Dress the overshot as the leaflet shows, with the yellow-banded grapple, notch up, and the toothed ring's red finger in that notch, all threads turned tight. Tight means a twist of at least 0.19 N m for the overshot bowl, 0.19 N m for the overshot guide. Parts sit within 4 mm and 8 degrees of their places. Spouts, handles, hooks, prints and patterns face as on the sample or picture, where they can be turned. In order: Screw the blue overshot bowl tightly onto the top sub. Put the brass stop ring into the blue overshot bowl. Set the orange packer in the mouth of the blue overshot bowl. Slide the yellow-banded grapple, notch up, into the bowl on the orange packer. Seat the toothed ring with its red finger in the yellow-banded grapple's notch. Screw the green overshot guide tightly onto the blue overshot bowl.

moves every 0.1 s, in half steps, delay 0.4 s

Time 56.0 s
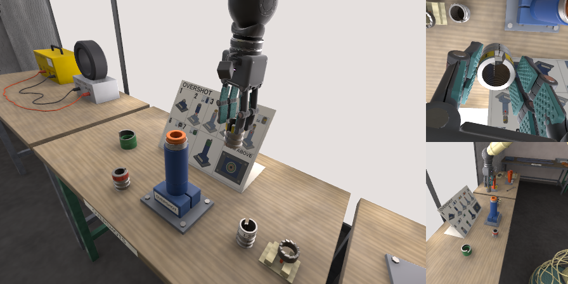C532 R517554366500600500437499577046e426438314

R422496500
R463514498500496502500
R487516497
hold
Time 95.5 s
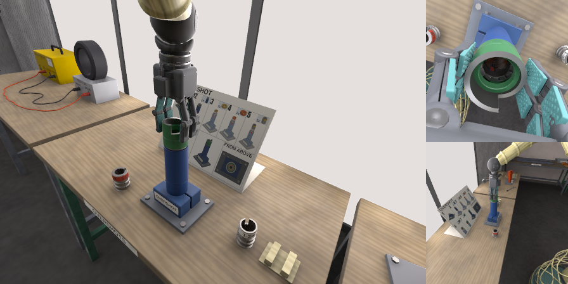C532 R484564368500600500579500438062e468450263

R500502500498612498500
R498502500496612499500
R498502500496612499500
R498502500496610501500
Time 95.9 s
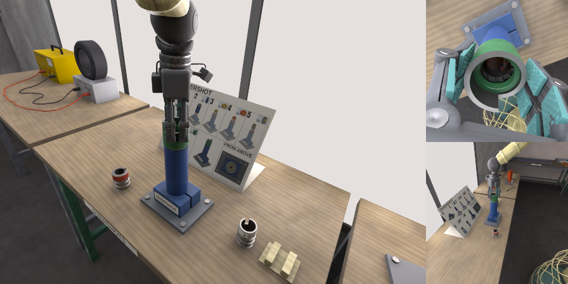C532 R484564368500600501509501400062e454439272

R500502500496610501500
R500502500498610500500
R500502500498610500500
R500502500498610500500e423504578
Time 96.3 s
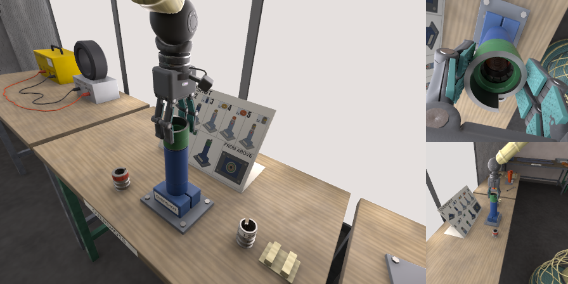C532 R484564368500600501431501427062e438431286

R500502500498610500500
R500502500498610500500
R500502500498610500500
R500502500498610500500
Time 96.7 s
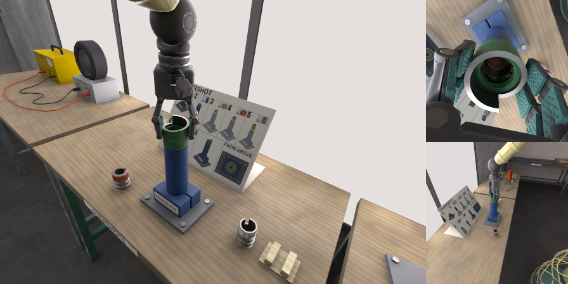C532 R484564368500600501400500502062e422429300

R500502500498610498500
R500502500498610498500e429540577
R500504500498610498500
R500504500498610498500
